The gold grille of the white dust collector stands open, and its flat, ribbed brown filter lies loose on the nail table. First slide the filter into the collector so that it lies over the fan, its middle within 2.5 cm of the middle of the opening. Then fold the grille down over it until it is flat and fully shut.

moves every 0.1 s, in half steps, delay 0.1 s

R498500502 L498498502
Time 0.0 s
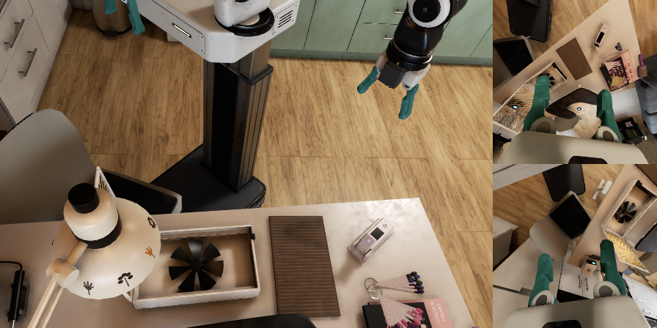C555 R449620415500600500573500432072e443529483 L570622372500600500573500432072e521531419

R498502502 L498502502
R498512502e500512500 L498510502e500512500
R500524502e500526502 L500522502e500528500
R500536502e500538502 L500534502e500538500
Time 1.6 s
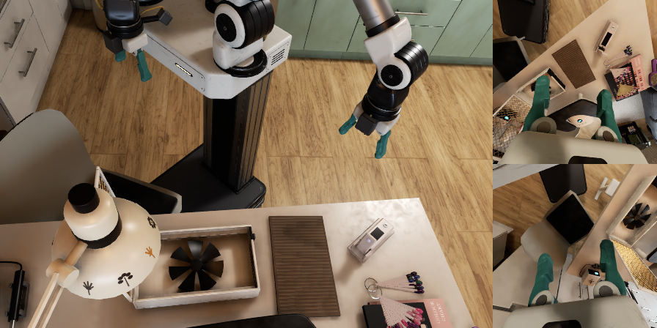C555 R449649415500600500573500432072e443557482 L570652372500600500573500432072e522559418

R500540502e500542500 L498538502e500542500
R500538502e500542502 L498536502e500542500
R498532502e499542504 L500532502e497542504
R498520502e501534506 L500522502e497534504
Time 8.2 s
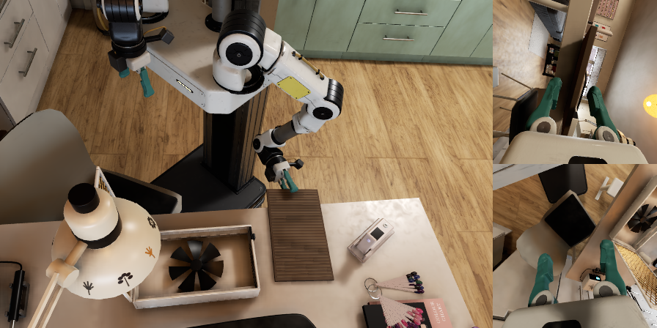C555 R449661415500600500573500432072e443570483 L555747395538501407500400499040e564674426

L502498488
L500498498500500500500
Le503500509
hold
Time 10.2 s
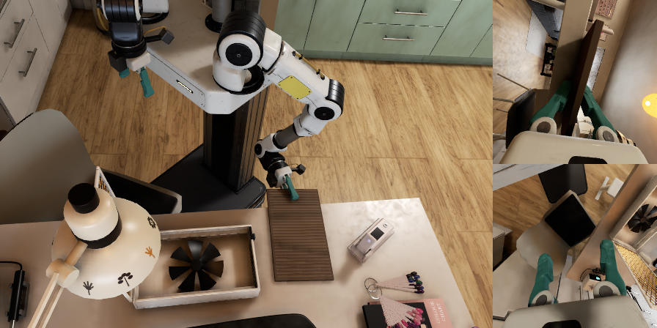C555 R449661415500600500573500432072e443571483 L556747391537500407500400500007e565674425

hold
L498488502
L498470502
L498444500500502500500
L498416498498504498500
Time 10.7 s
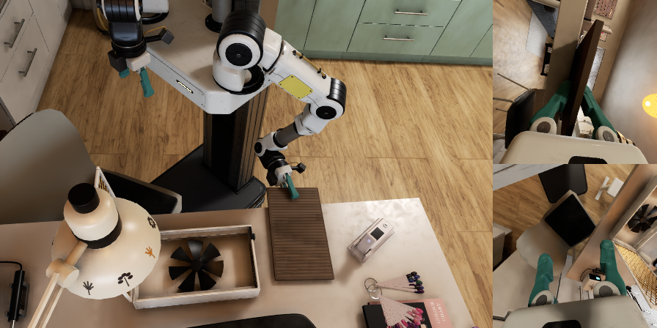C555 R449661415500600500573500432072e443571483 L556744392538501407500400499007e566672424

L491412491498514498500e526430478
L482430483498526498500e521434483
L477456478500536498500e512450486
L475476476500540498500e504466476
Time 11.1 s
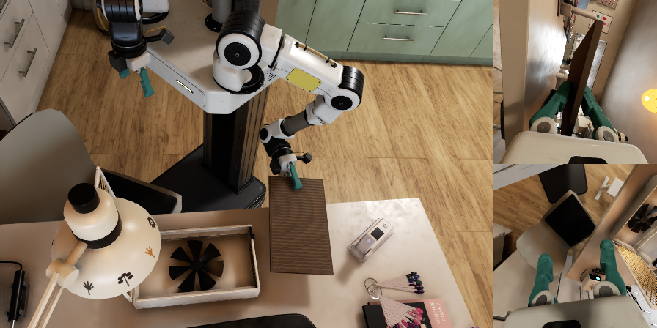C555 R449661415500600500573500432072e443571483 L554728390528501404499400498007e572657420

L475486476501538496500e497476465
L474490474503538496500e494474459
L474492472502538498500
L476490472502538498500
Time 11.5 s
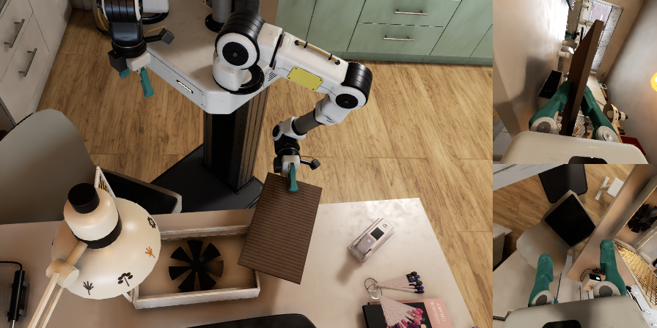C555 R449661415500600500573500432072e443571483 L549724384500503400497400497007e572651413

L476490470502538498500
L477490466503538496500
L478490462503538496500
L479492456502538498500
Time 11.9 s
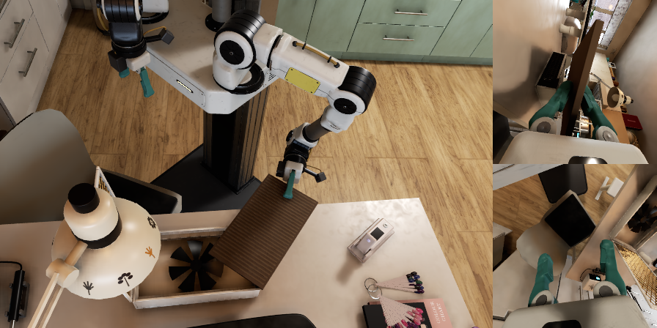C555 R449661415500600500573500432072e443570483 L545723378475505403495400497007e569645403

L479492452502538498500
L478492448502536498500
L478492444502536498500
L480492444502538498500
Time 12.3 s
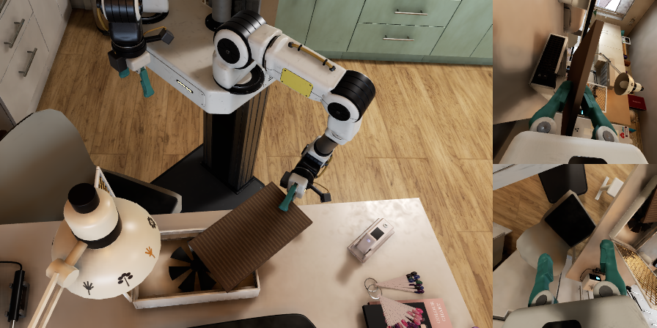C555 R449661415500600500573500432072e443570483 L540721367446508416492400496007e563640393

L483494443503538496500
L481498440503536496500
L481500440502536498500
L483500441502536498500
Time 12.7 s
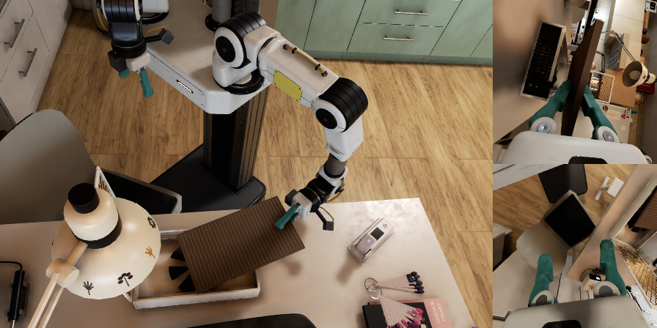C555 R449661415500600500573500432072e443570483 L536720354424510435489401497007e556638385

L486498449502530498500
L489498464500520498500
L493498481500512498500
L497498493
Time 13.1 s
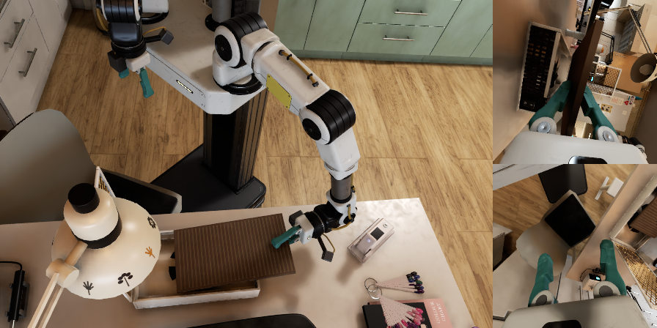C555 R449661415500600500573500432072e443570483 L533721343412512454487401498007e550642380

hold
hold
hold
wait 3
L502496502500500502500
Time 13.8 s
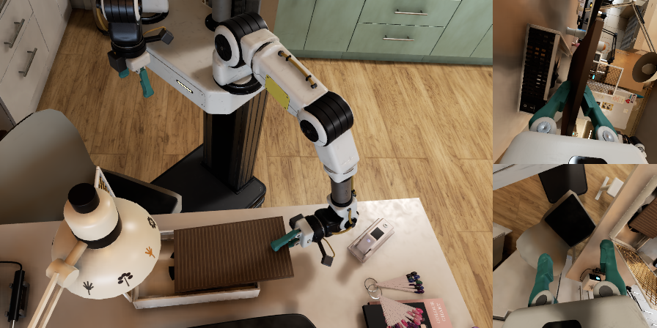C555 R449661415500600500573500432072e443570483 L533721342411513456487401498007e550642379

hold
L500498502
hold
hold
L498502502
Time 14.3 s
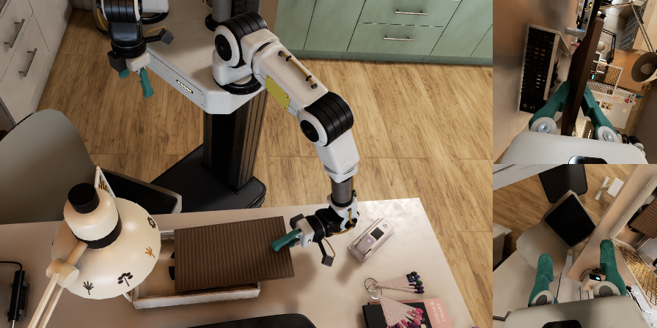C555 R449661415500600500573500432072e443570483 L533721342411512456487401498007e550642379

L497510504
L493518503498498502500
L490524500
L488524500498500502500
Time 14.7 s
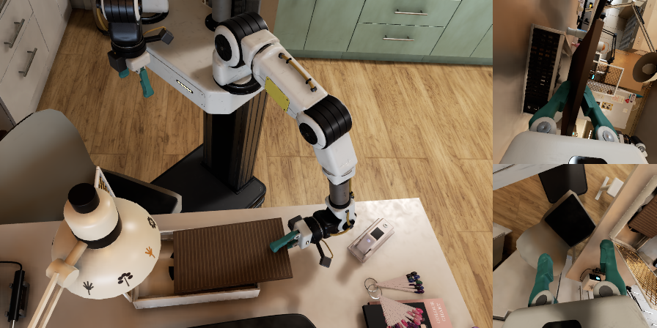C555 R449661415500600500573500432072e443570483 L532724342411511455488401499007e550645380

L486524500499500504500
L484522501499498506500
L482520501499498506500
L486514500499500504500
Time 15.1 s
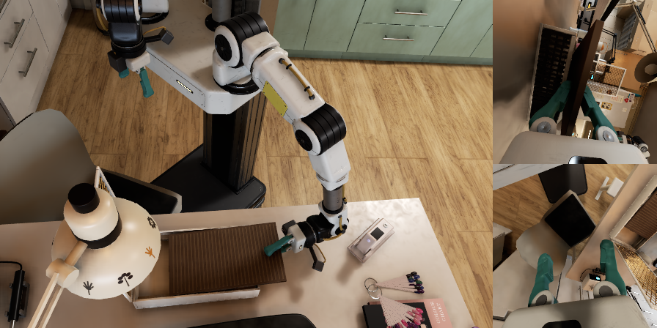C555 R449661415500600500573500432072e443570483 L529729342411508455491400500007e549651380

L490508500
hold
L498500502
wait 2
L500498502500500500523
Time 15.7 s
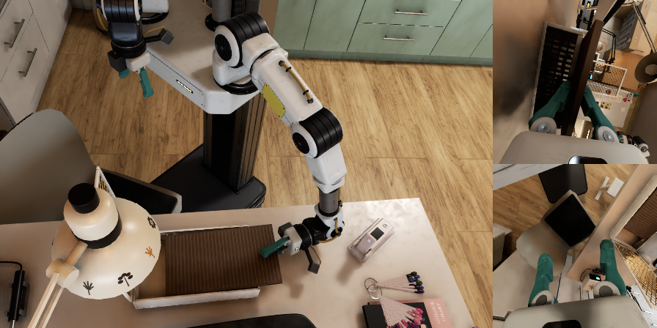C555 R449661415500600500573500432072e443570483 L527731342411506455493400500007e548655381

hold
hold
hold
hold
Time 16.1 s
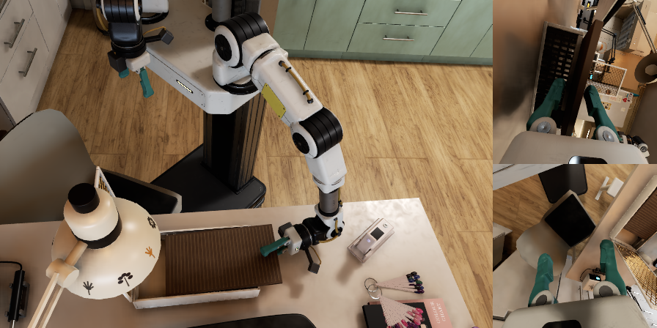C555 R449661415500600500573500432072e443570483 L527731342411506455493400500030e548655381

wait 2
R499500494494502497500 L508498501500498498500e507496505
R499502484489504492500 L522498503503494494500e515492508
R498504471482506487500 L540500506507490491500
R498506459476508482500 L554500506512488488500
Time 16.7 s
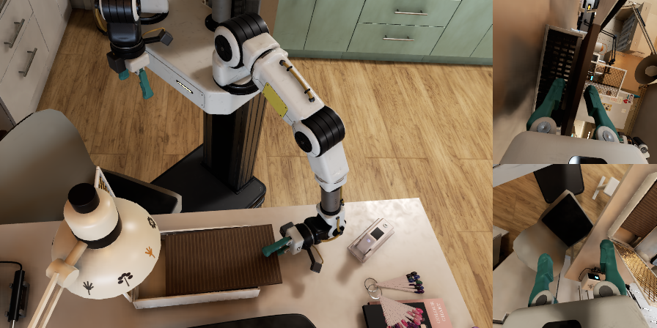C555 R448662413502600496572496431072e443571483 L530731342412508454491400499030e550654382

R499506453471508481500 L556494505513486484500
R498506451469508481500 L546486505513488480500
R498506451469510479500 L517472505516492478500
R496506451471510479500 L488462502515498480500
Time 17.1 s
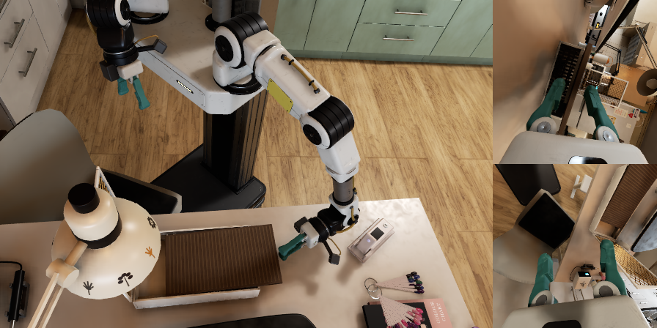C555 R449663403515596477566473430072e442571481 L541730343418523447481403488030e553646382

R496504451471510479500 L464472498508500487500
R496504451469510479500 L452488497
R498504451467510479500 L450498496
R498504451469508479500 L452500496
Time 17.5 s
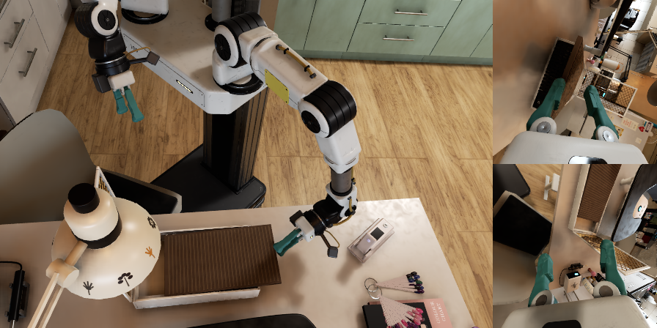C555 R448664393525588459557452433072e440572477 L536725343422534448471406481030e548634378

R497504453471510481500 L452498496
R495502453469510479500 L456498497
R495502453469510479500 L462498498
R496502451469510479500 L470498499
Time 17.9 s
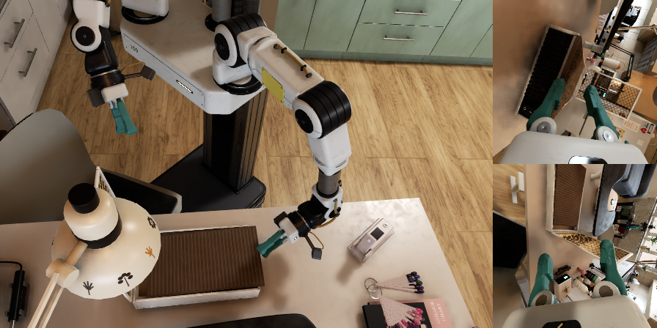C555 R448666381535570437542429444072e436574469 L525726341422534448471406481030e545632376

R491502452469510481500 L480498501
R487502453469510481500 L488498500
R475502454467510479500
R458502455469510479500
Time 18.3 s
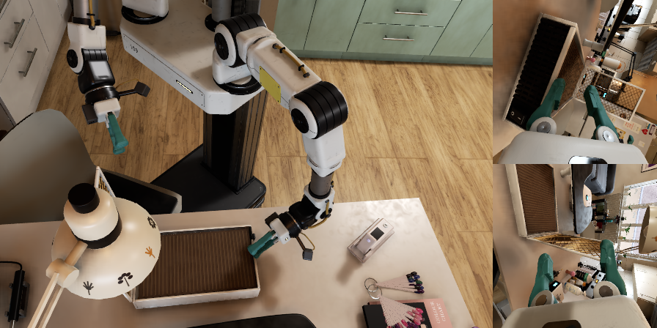C555 R446667370538549422526413458072e431580459 L520726341422534448471406481030e543631375

R434502457471510481500e439548462
R422502457474508484500e415554474
R440500442482506487500e421558477
R471498425489504492500e441558477
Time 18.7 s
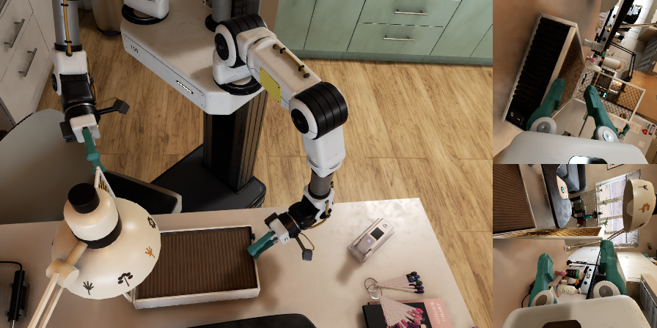C555 R434668360538527411512404476072e419590451 L520726341422534448471406481030e543631375

R494496432e467546477
R505496454496502499500
R507496481
hold
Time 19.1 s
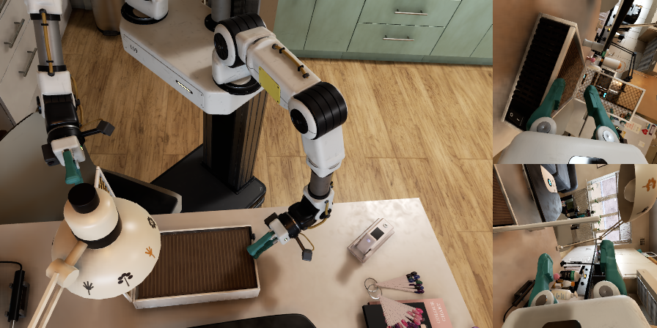C555 R430668347537521410508402480072e411599446 L520726341422534448471406481030e543631375

hold
hold
hold
hold
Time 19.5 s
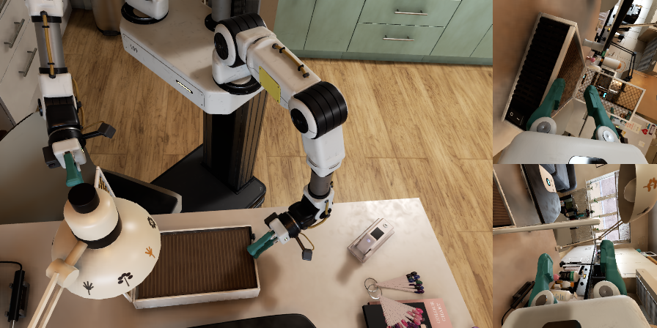C555 R431668346537521409508402481072e412599446 L520726341422534448471406481030e543631375

R501496504
hold
hold
hold
R512502504500496500500 L510486504
